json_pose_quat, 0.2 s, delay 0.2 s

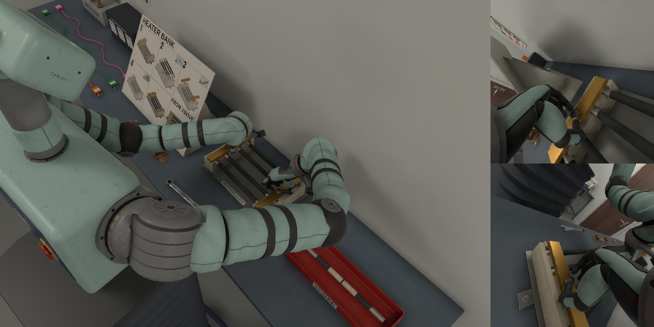R 452 -138 61, 0 0 -100, -43 90 0, 10, tips 15 23 90, 15 56 92, 5 36 62. L 482 87 60, 0 0 -100, -41 -91 0, 10, tips 14 -23 90, 14 -56 92, 5 -36 62. Base. Camera -108 -540 1011, 46 44 -77, 68 -74 -1
{"right": {"position": [0.452, -0.138, 0.061], "rotation": [0.002, -0.220, 0.976, 0.002], "gripper": 0.010, "thumb": [0.015, 0.023, 0.090], "index": [0.015, 0.056, 0.092], "middle": [0.005, 0.036, 0.062]}, "left": {"position": [0.482, 0.087, 0.060], "rotation": [0.000, -0.977, 0.211, 0.001], "gripper": 0.010, "thumb": [0.014, -0.023, 0.090], "index": [0.014, -0.056, 0.092], "middle": [0.005, -0.036, 0.062]}, "base": [0.000, 0.000, 0.000]}

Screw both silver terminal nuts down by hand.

{"right": {"position": [0.453, -0.138, 0.059], "rotation": [0.001, -0.215, 0.977, 0.002], "gripper": 0.006, "index": [0.016, 0.047, 0.092]}, "left": {"rotation": [0.001, -0.976, 0.219, 0.002], "gripper": 0.002, "thumb": [0.015, -0.027, 0.090], "index": [0.015, -0.049, 0.092]}}
